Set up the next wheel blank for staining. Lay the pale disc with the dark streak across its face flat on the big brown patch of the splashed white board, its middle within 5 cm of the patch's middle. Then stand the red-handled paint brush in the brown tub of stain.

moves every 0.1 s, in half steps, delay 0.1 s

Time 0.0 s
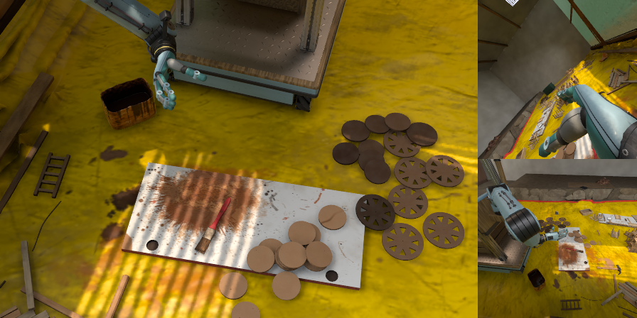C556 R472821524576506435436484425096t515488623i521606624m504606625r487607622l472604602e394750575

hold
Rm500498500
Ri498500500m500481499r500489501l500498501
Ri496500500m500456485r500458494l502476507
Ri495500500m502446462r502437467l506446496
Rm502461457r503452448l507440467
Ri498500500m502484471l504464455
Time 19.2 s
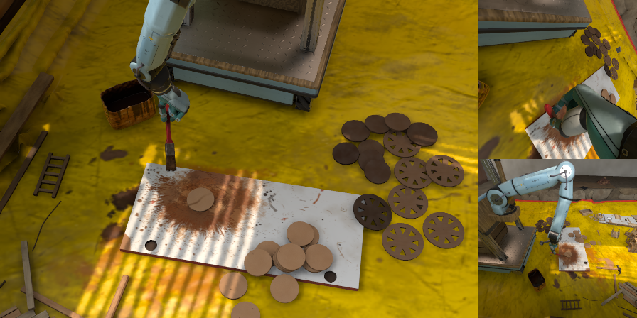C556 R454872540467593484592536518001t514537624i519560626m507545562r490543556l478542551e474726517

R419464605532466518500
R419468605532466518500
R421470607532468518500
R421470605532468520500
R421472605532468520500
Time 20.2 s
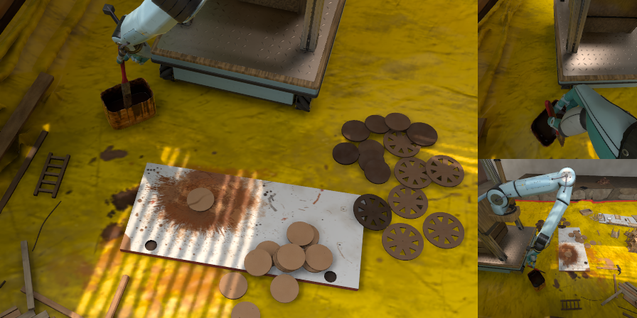C556 R418858587445583504557534575001t518536624i518560626m507545562r490543556l478542551e474734515

R444490578523476513500e497576490
R464494552517484510500
R481496528
R493500511t502520492i501480492
Rt501513496i499487496
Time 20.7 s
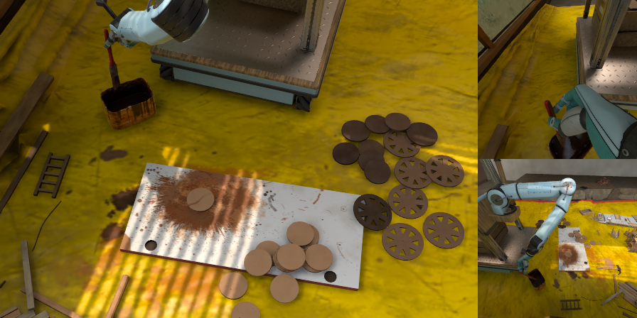C556 R408856599438579507544527586001t518536624i518560626m507545562r490543556l478542551e472747513

Rt502512496i500488496
Ri501488496
Rt501512496
hold
R504506502
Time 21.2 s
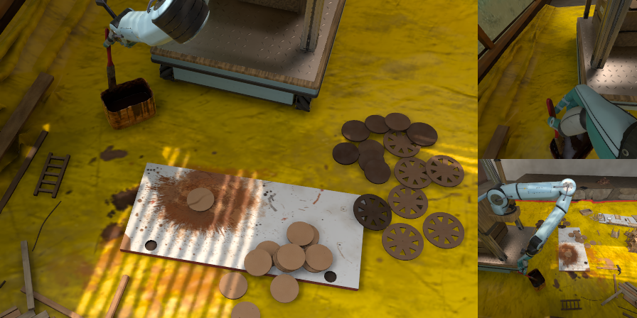C556 R408856600438578507544527586002t519536624i515561626m507545562r490543556l478542551e473748513

R511522507498498496500
R517544510497494492500
R519568508493492487500t499512496
R514584502492492483500
R507594493492492481500
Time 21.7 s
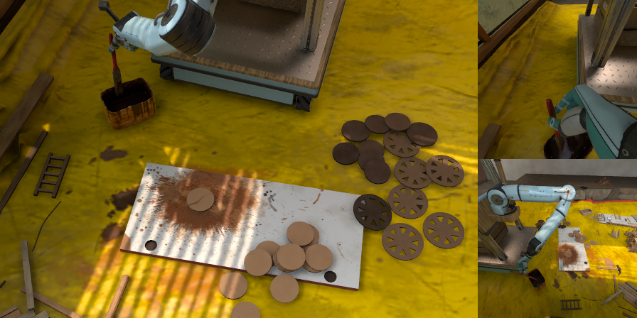C556 R411864601442581503542527586002t518536624i515561626m507545562r490543556l478542551e476757512

R498594486492492483500t500514495i502485495
R494590481492492485500t501517494i503482493
R492578481493492487500t502519493i504480492
R494562485495494487500t502522492i504478491
R495544489495496491500t501516494i502483494
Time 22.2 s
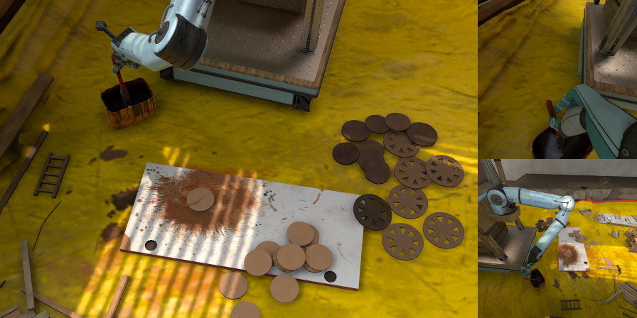C556 R411882598451587497541527587002t517536624i516560626m507545562r490543556l478542551e471771514

R497524494t500512496i501488496
R498510498498500498500
hold
hold
hold
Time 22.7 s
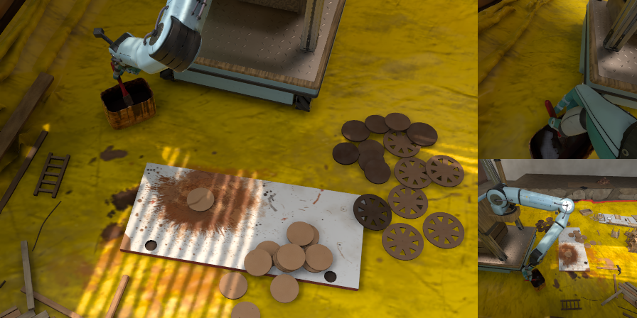C556 R410888596455589494541526587002t516536624i515561626m507545562r490543556l478542551e468774515

Rt501510497i502489497
R502500500t500504499i501495499
R502498500t500499500i499500500
Ri500500499
R502496500i500501500
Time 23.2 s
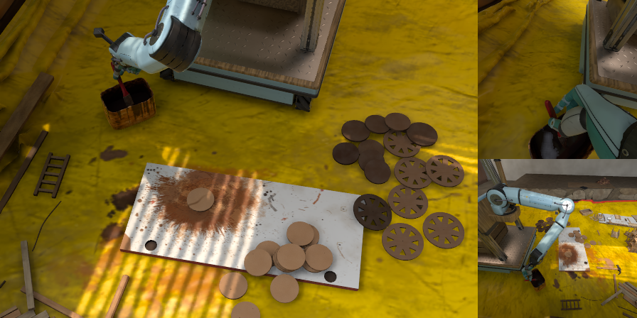C556 R410887596455589494541526587004t516535624i515562626m507545562r490543556l478542551e468773515

R504494498t500499500i500501500
R510480499t500498500i500502500
R520464498t500494500i500505500m500500502r500499502l500499501
R530440498t500491500i500507500m500499505r500499504l500499504
R541418495t499489500i499509500m500497506r500498507l500499503
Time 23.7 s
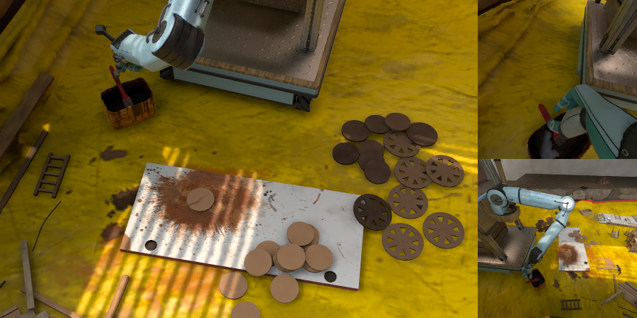C556 R413883596455589494541526587011t516530624i515566626m507545564r490542557l478541551e469771514

R547400494t499490500i500508499m500500506l501499505
R549390494m500500506r500500502l500500503
R545396495i500502500m500500505r500500502l500500503
R537412496r500500502
R522444499r500499503
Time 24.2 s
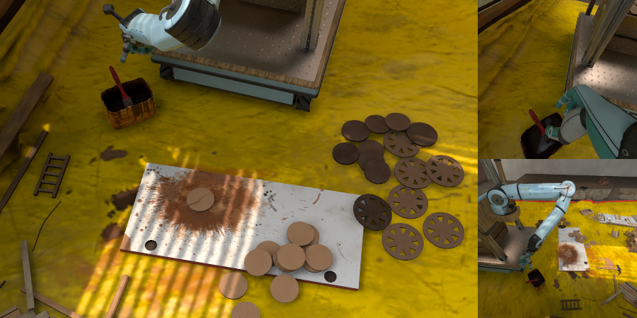C556 R422862595454589494541527587026t515519624i515575625m507543573r490541563l478540557e479752512

R510472499r500500502l501500501
hold
hold
Rl500499501
R500502500
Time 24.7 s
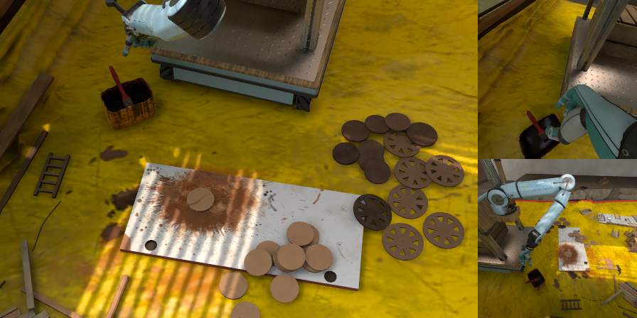C556 R424857595455589494541526587026t515518624i515575626m507543574r490540566l479540559e482744512

hold
hold
R500502500
hold
hold
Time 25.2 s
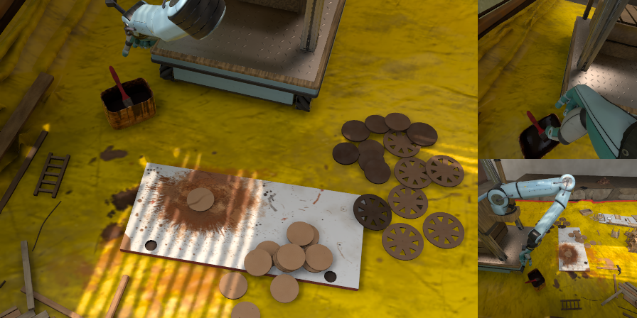C556 R424857594455589494541526587026t515518624i515575626m507543574r490540566l478539559e482744512

hold
hold
hold
hold
hold
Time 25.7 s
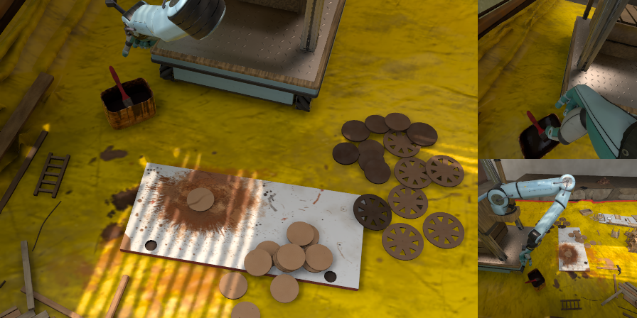C556 R424857594455589494541526587026t515518624i515575626m507543574r490540566l478539559e482744512

hold
hold
hold
hold
hold
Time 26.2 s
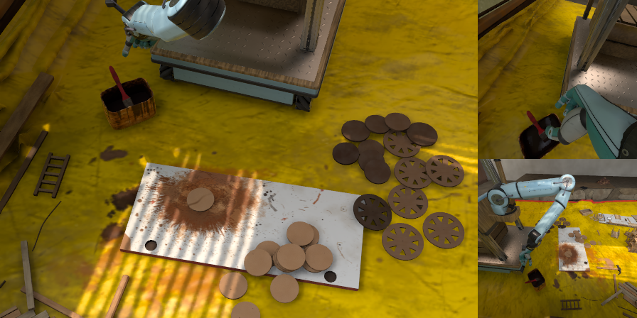C556 R424857594455589494541526587026t515518624i515575626m507543574r490540566l478539559e482744512

done
